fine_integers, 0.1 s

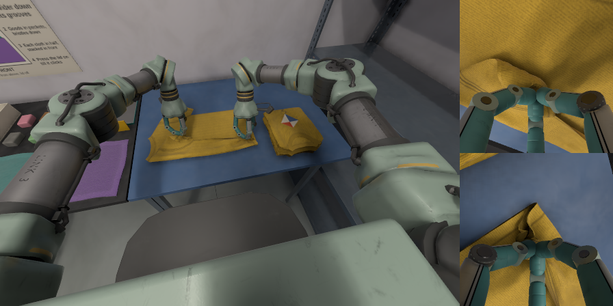R 527 -172 31, -37 0 -93, -47 86 19, 0, tips 0 -8 143, 5 3 142, -7 5 142. L 599 89 33, -23 0 -97, 86 -46 -21, 0, tips 0 8 142, 6 -5 142, -4 -4 141. Base. Head -12 54. Camera 99 -15 551, 57 -12 -82, -20 -98 0
52684,-17165,3059,7264,-26709,-1384,0,0,-810,14298,506,305,14195,-684,542,14247,59852,8870,3283,-25697,-15538,3002,0,0,820,14233,630,-469,14177,-450,-353,14136,0,0,0,-2020,9502

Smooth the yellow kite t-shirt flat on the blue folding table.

52683,-17158,3070,7266,-26711,-1382,1472,0,981,13155,-1590,-890,12445,1598,-872,12413,59750,8954,3241,-25696,-15539,3004,1187,0,-758,13178,-1463,835,12443,1542,867,12484,-2,-8,-2,-2039,9500
